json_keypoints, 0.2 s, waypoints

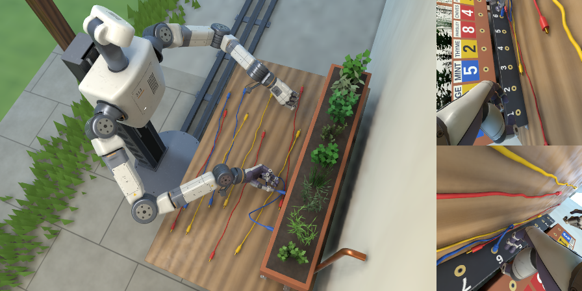R 700 -111 71, 98 -9 -16, -1 84 -54, 26, tips 15 26 124, 24 67 125, 6 68 126, -10 40 66, -21 39 60. L 649 296 90, 57 48 -67, -65 76 0, 16, tips 17 -25 107, 17 -69 108, 6 -43 74, -10 -40 66, -21 -39 60. Base. Camera 799 -553 1422, -26 35 -90, 91 40 -10
{"right": {"points": [581.6, -100.0, 89.7, 699.8, -130.4, 83.5, 699.4, -91.6, 58.2], "thumb": [15.0, 26.1, 124.3], "index": [23.6, 67.2, 125.5], "middle": [6.0, 67.8, 125.6], "ring": [-9.6, 39.9, 66.2], "little": [-21.0, 39.0, 59.7]}, "left": {"points": [581.3, 238.2, 170.1, 637.6, 309.5, 89.7, 660.7, 282.3, 89.6], "thumb": [17.2, -25.4, 106.7], "index": [17.0, -68.8, 107.9], "middle": [6.0, -43.3, 74.4], "ring": [-9.9, -40.3, 65.6], "little": [-21.4, -38.7, 59.8]}, "base": [0.0, 0.0, 0.000]}

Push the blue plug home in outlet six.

{"right": {"points": [582.7, -100.4, 89.1, 700.9, -131.0, 83.0, 700.5, -91.9, 57.6], "thumb": [14.9, 26.2, 124.3], "index": [23.6, 67.0, 125.5], "middle": [6.0, 67.7, 125.6], "ring": [-9.6, 39.9, 66.1], "little": [-20.8, 38.9, 59.7]}, "left": {"points": [581.3, 238.0, 170.1, 637.5, 309.4, 89.7, 660.8, 282.0, 89.7], "thumb": [17.2, -25.5, 106.7], "index": [17.1, -68.3, 107.9], "middle": [6.0, -43.4, 74.5], "ring": [-10.3, -40.4, 65.2], "little": [-21.2, -38.7, 59.9]}, "base": [0.0, 0.1, 0.000]}
